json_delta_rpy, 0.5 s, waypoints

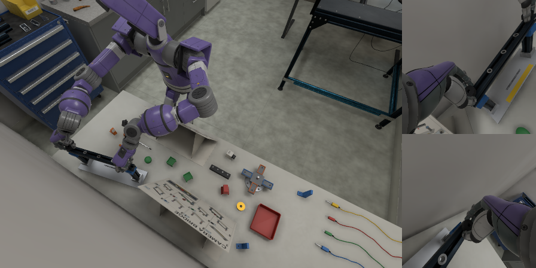R 656 -149 207, 0 0 -100, 50 -87 0, 24, tips 14 27 124, 24 67 125, 6 65 125, -10 42 56. L 586 152 207, 0 1 -100, -98 19 0, 24, tips 16 -28 124, 23 -67 126, 6 -66 125, -10 -43 56. Base. Camera 725 619 1063, -45 -25 -85, -50 87 1

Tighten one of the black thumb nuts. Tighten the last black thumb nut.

{"right": {"position": {"x": -0.3, "y": 0.4, "z": -0.2}, "rotation": {"roll": -0.1, "pitch": 0.2, "yaw": -17.0}, "grip": 0.08, "thumb": {"thumb_x": 3.1, "thumb_y": 13.1, "thumb_z": -3.7}, "index": {"index_x": -0.7, "index_y": -6.8, "index_z": -1.6}, "middle": {"middle_x": 0.0, "middle_y": -7.2, "middle_z": -2.7}, "ring": {"ring_x": 0.0, "ring_y": 0.0, "ring_z": -0.2}}, "left": {"position": {"x": 0.5, "y": 0.8, "z": 0.1}, "rotation": {"roll": -0.8, "pitch": 0.0, "yaw": -16.3}, "grip": 0.10, "thumb": {"thumb_x": -0.2, "thumb_y": -4.9, "thumb_z": -1.3}, "index": {"index_x": 0.1, "index_y": 4.0, "index_z": -1.0}, "middle": {"middle_x": 0.2, "middle_y": 2.1, "middle_z": -1.0}, "ring": {"ring_x": 0.0, "ring_y": 0.0, "ring_z": 1.4}}, "base": {"forward": -0.2, "left": 0.7, "turn_left": 0.0}}
